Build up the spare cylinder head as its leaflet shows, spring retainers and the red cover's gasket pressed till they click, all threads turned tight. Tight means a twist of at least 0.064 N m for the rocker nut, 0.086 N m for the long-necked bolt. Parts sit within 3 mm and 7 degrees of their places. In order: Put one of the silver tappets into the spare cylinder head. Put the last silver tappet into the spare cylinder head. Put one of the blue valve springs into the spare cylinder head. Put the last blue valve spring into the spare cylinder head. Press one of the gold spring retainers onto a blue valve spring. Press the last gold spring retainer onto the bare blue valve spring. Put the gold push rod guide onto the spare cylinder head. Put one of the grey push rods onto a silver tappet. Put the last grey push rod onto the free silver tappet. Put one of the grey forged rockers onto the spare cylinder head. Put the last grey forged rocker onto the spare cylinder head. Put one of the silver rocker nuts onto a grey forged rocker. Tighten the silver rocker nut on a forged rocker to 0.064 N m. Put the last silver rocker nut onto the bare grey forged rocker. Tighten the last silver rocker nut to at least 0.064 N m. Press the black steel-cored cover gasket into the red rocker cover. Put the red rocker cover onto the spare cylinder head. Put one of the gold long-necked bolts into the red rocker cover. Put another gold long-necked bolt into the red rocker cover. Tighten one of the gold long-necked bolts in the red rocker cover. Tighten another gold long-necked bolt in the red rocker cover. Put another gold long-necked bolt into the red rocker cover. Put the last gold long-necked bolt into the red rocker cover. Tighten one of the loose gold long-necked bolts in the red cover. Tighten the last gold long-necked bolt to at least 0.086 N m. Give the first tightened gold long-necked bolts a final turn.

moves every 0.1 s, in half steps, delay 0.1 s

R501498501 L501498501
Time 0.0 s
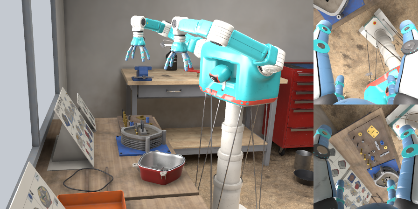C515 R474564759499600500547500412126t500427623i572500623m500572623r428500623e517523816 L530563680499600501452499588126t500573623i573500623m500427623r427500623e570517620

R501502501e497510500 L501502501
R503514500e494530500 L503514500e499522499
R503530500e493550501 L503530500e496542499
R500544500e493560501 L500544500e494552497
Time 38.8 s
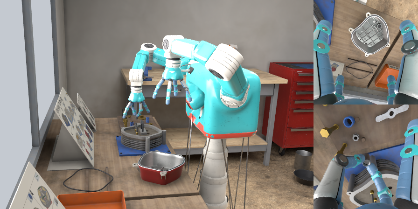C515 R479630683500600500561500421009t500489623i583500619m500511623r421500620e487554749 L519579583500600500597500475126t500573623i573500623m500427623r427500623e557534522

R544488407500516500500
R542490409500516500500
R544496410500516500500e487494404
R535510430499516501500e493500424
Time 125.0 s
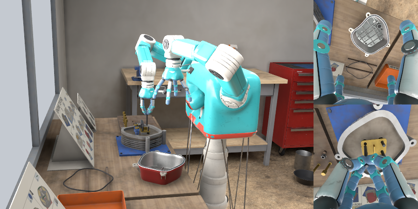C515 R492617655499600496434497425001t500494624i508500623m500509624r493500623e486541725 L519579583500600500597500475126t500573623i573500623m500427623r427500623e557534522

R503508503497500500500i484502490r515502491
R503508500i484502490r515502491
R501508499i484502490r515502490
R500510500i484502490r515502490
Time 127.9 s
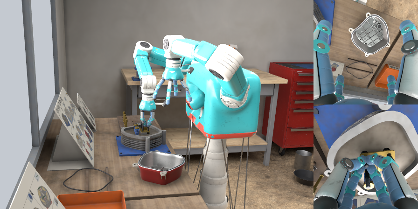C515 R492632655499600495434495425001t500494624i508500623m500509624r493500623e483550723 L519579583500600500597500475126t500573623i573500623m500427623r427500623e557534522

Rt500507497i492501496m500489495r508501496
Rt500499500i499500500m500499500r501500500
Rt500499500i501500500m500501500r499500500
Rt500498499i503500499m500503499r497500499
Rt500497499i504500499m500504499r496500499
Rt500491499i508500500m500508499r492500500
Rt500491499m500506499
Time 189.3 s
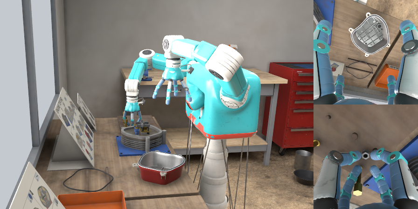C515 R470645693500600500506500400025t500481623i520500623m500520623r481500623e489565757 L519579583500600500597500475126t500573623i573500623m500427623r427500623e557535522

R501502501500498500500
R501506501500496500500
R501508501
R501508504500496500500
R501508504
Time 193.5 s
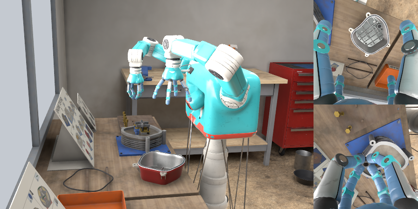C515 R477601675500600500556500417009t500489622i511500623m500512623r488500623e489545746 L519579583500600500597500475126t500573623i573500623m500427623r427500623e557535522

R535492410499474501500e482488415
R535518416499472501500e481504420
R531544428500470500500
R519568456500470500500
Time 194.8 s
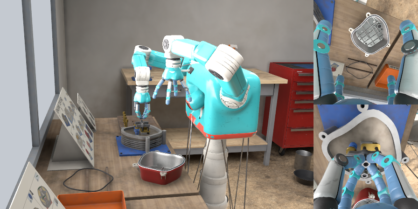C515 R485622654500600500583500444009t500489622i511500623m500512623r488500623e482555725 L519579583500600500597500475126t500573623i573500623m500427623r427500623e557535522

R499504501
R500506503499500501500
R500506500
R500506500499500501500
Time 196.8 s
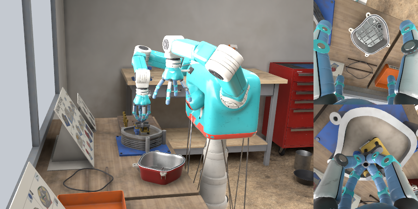C515 R485625654499600498511498401009t500489622i511500623m500512623r488500623e482555725 L519579583500600500597500475126t500573623i573500623m500427623r427500623e557535522

R501498501501600499500t500510495i481501488m500482489r519501489
R501498501500600500500e503488497
R501498501500600500500
R501498501500600500500e504484496
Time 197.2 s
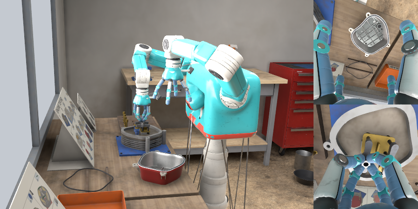C515 R485625654499600498440498420009t500489622i511500623m500512623r488500623e482553724 L519579583500600500597500475126t500573623i573500623m500427623r427500623e557535522

R501500501499600499500
R501500501499598499500i481501488r518501489
R501498501501598499500i481501488r518501489e504484493
R500500500501600499500i481501488r518501489
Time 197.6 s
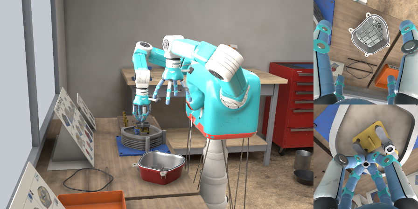C515 R485625654499600498401499483009t500489622i511500623m500512623r489500623e483549723 L519579583500600500597500475126t500573623i573500623m500427623r427500623e557535522

R500500500500600500500i480501489m500482490r518501490
R501498501500600500500i481501489r518501489e506482494
R501500501500600500500
R500500500500600500500
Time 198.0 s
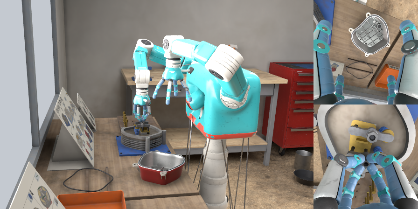C515 R485625654499600498417500555009t500489622i511500623m500512623r489500623e484546722 L519579583500600500597500475126t500573623i573500623m500427623r427500623e557535522

R501500501500598500500
R500500503501592499500e507482490
R500500500501558499500
R501500501500520500500
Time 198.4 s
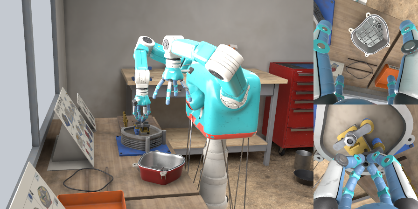C515 R485625654500600499464501593009t500489622i511500623m500512623r489500623e486543720 L519579583500600500597500475126t500573623i573500623m500427623r427500623e557535522

hold
hold
R501498501500500500500
hold
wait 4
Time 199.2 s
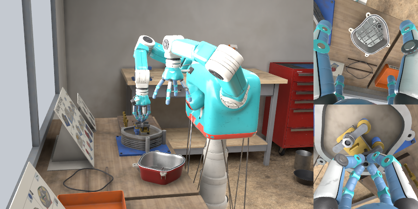C515 R485625654499600498466501594009t500489623i511500623m500511623r489500623e486542721 L519579583500600500597500475126t500573623i573500623m500427623r427500623e557535522

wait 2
Ri481501489m501484490r517501490
R501498501500496500500t500505497i491500495m500492496r508500496
R501500501500486500500t500499500i500500501m500500501r500500501
R501498501500454500500t500498500i502500500m500501500r499500500
R501498501500418500500t500497500i503500500m500503500r497500500
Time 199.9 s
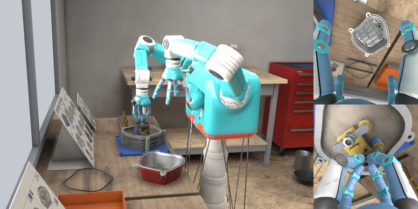C515 R485625654499600498457501590012t500487623i512500624m500513624r487500624e485544721 L519579583500600500597500475126t500573623i573500623m500427623r427500623e557535522

R500498500499398501500t500497500i503500499m500503499r496500499
R500496500499392501500t500497499i503500499m500504499e496512507
R503494500500392500500t500498500i504500500m500503500r497500500
R503494500500392500500i503500500
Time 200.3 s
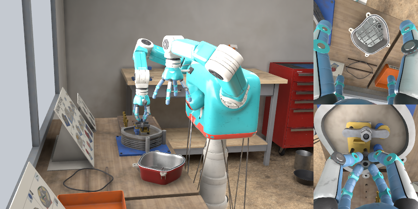C515 R485625654500600498407500536019t500483622i516500623m500516623r484500623e484547723 L519579583500600500597500475126t500573623i573500623m500427623r427500623e557535522

R500496500499392501500
R500496500499392501500r499500500e496514504
R503496500500390500500t500499500
R504498499500390500500
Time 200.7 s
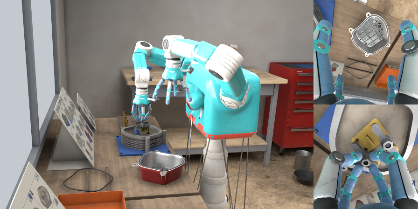C515 R484624654500600498410499456021t500483623i518500623m500517623r483500623e483551724 L519579583500600500597500475126t500573623i573500623m500427623r427500623e557535522

R503498500499392501500e497512503
R500498500499392501500
R500498500500392503500
R503498500501392501500
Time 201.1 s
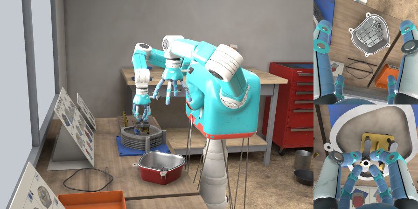C515 R485625654500600498471498404022t500482623i518500623m500517623r482500623e482554725 L519579583500600500597500475126t500573623i573500623m500427623r427500623e557535522

R503498500500392500500e497512503
R500496500500392500500
R500496500499392501500
R503498500499392501500e499508501
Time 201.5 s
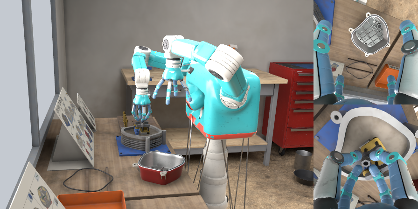C515 R485624654500600498550499414022t500482623i518500623m500517623r482500623e481557726 L519579583500600500597500475126t500573623i573500623m500427623r427500623e557535522

R503498500500390500500
R503496500500390500500
R501498501499392501500
R501498501499392501500e499508501
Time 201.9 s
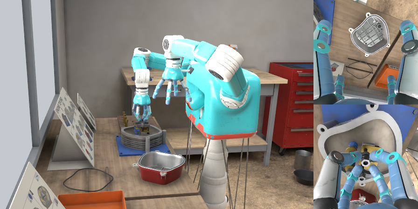C515 R485624654500600498598500478022t500482623i518500623m500517623r482500623e481560726 L519579583500600500597500475126t500573623i573500623m500427623r427500623e557535522

R501498501499392501500
R501496499499392501500
R501498499499390501500e500504500
R501498501500390503500
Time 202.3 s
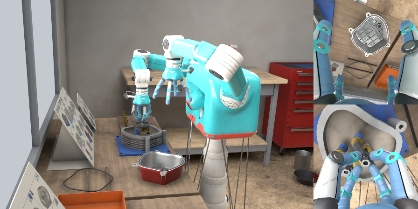C515 R485624654500600498582501557022t500482623i518500623m500517623r482500623e481561726 L519579583500600500597500475126t500573623i573500623m500427623r427500623e557535522

R501496501501392501500
R503496500500400500500
R503498500500436500500
hold
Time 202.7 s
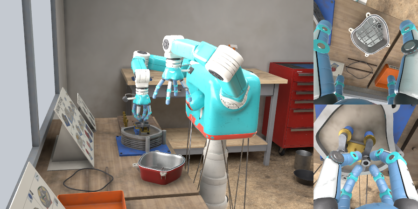C515 R485624654500600498521502598022t500482623i518500623m500517623r482500623e480563726 L519579583500600500597500475126t500573623i573500623m500427623r427500623e557535522

hold
hold
R500498500500504500500t500504500i495500500m500495500r505500500
R500498500500506500500
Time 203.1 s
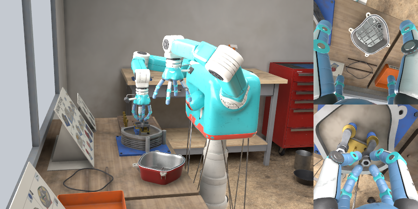C515 R485624654500600499517501598022t500482623i518500623m500517623r482500623e480563726 L519579583500600500597500475126t500573623i573500623m500427623r427500623e557535522

R501498501500506500500t500504500i495500500m500495500r505500500
R501498501500506500500t500504500i494500500m500495500r505500500
R503498500499508501500t500504500i494500500m500500499r505500500
R501498499500512500500t500501500i498500499m500498499r502500499
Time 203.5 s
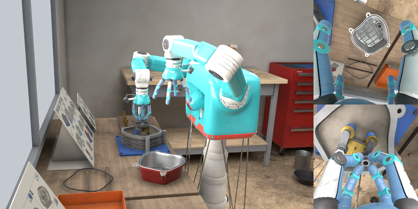C515 R485624654500600499522501597013t500486623i513500624m500513624r487500624e480563726 L519579583500600500597500475126t500573623i573500623m500427623r427500623e557535522

R500498500500538500500t500504497i491500495m500490495r508500495
R501498501500568500500t500509494i485500490m500483491r514500491e501488501
R501498501500588500500t500512493i482500489m500480489r518500489
R501496499500598500500
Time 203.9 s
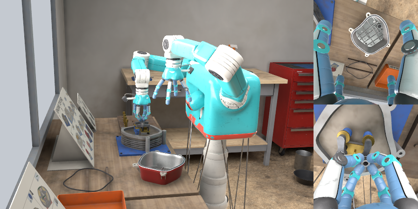C515 R485625654499600498556502583011t500487622i511500623m500512623r488500623e481562726 L519579583500600500597500475126t500573623i573500623m500427623r427500623e557535522

R501496499500602500500t500511494
R501496499500602500500e501490499
R501496499500602500500
R500496500499602499500
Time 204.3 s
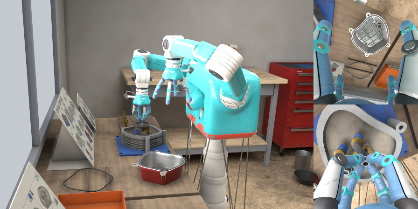C515 R485625654499600499598501521010t500488622i511500623m500512623r488500623e481560726 L519579583500600500597500475126t500573623i573500623m500427623r427500623e557535522

R500496500499602499500e501490501
R500496500501602499500
R500496500501602499500
R500496500500604500500e503486497
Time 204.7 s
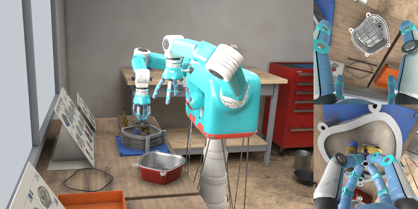C515 R485625654500600498585499447010t500488622i511500623m500512623r489500623e481558726 L519579583500600500597500475126t500573623i573500623m500427623r427500623e557534522

R501496501500604500500
R501496501500602500500
R500496500501602499500
R501496501501602499500e503488494
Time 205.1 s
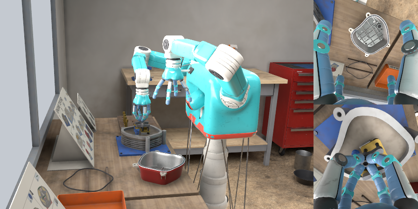C515 R485625654499600498523498403010t500488622i511500623m500512623r489500623e481556725 L519579583500600500597500475126t500573623i573500623m500427623r427500623e557535522

R501496501500602500500
R500496503500602500500e504484499
R500496503500602500500
R501496501501604499500
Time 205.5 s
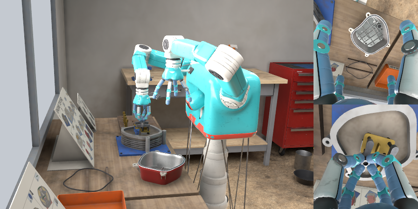C515 R485625654499600498448498414010t500488622i511500623m500512623r489500623e482553725 L519579583500600500597500475126t500573623i573500623m500427623r427500623e557535522

R501496501501602499500e504482496
R501498501500602500500
R503496503500602500500
R503496503499602499500
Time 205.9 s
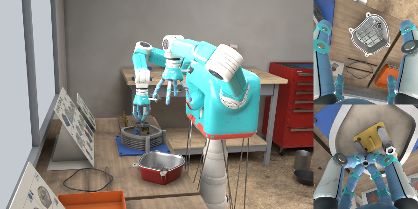C515 R485625654499600498403498475010t500488622i511500623m500512623r489500623e483550724 L519579583500600500597500475126t500573623i573500623m500427623r427500623e557535522

R501498501499602499500e506482497
R501496501501602499500
R501496501501604499500
R501498501500602500500
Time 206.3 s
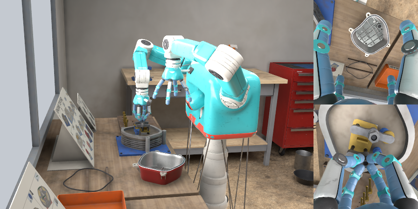C515 R485625654499600498413500550010t500488622i511500623m500512623r489500623e484546722 L519579583500600500597500475126t500573623i573500623m500427623r427500623e557535522

R501496501500602500500e507480493
R501496501500596500500
R501498501500560500500
hold
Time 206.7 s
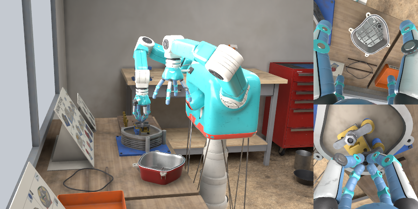C515 R485625654499600498467502595010t500488622i511500623m500511623r489500623e485543721 L519579583500600500597500475126t500573623i573500623m500427623r427500623e557535522

R501496501
R501496501500500500500
Rt500508496i487500493m499486493r513500493
R501496501500498500500t500503499i495500498m500495498r505500498
R501496501500488500500t500499500i501500500m500501500r499500500
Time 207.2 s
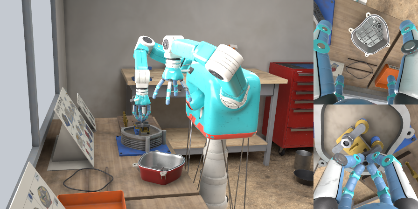C515 R485625654499600498470502596011t500487623i511500623m500512623r488500623e485543721 L519579583500600500597500475126t500573623i573500623m500427623r427500623e557535522

R501498501500452500500t500498500i502500500m500502500r498500500
R501498501500416500500t500497499i503500499m500503499r497500499
R501498499499400501500t500497499i503500499r497500499e494514506
R501498499499394501500t500498500m500503500
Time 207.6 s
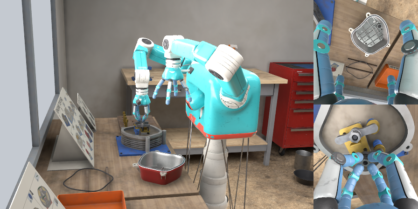C515 R484625654499600498426501567017t500484622i515500623m500514623r485500622e484546723 L519579583500600500597500475126t500573623i573500623m500427623r427500623e557535522

R504498499500392500500t500500501i502500500m500503500r498500500
R503498500500392500500t500500501i502500501r498500501
R501496499499392501500m500502500e497510506
R500496500500392503500t500499500
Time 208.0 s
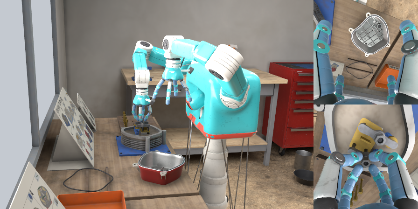C515 R485625654500600498400499492020t500483623i517500623m500517623r483500623e483550724 L519579583500600500597500475126t500573623i573500623m500427623r427500623e557535522

R503498500500390503500i501500500
R503498500500390500500
R501498501500392500500e497512503
R500498500499392501500
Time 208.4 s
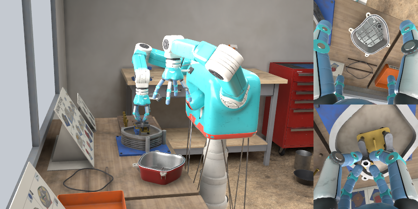C515 R485625654500600498438498421022t500482623i518500623m500518623r483500623e482553725 L519579583500600500597500475126t500573623i573500623m500427623r427500623e557535522

R501496499500390503500
R503496500500392503500
R503498500500392500500e497512500
R501498501500392500500
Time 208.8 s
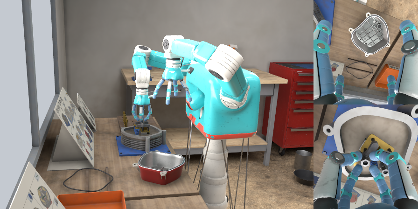C515 R485625654500600498516498401022t500482623i518500623m500518623r483500623e482556725 L519579583500600500597500475126t500573623i573500623m500427623r427500623e557535522

R501498501499392501500
R501498501500392503500e499508501
R501498499500390503500
R501498499501390501500
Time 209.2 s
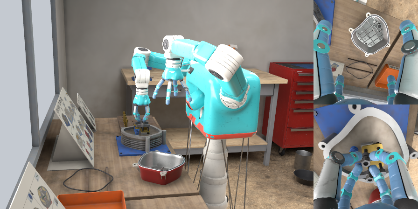C515 R485625654499600498583499445022t500482623i518500623m500518623r483500623e481558726 L519579583500600500597500475126t500573623i573500623m500427623r427500623e557535522

R501498501500392500500e499508501
R501496501499392501500
R503496500499392501500
R503498500500392503500
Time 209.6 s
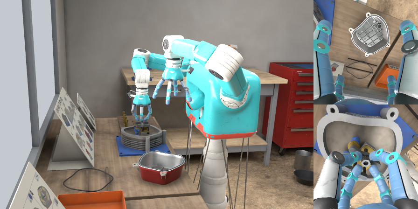C515 R485625654500600498597501524022t500482623i518500623m500518623r483500623e481561726 L519579583500600500597500475126t500573623i573500623m500427623r427500623e557535522

R500498500499392501500e500504500
R500498500500392500500
R501496501500392503500
R503496500499398501500
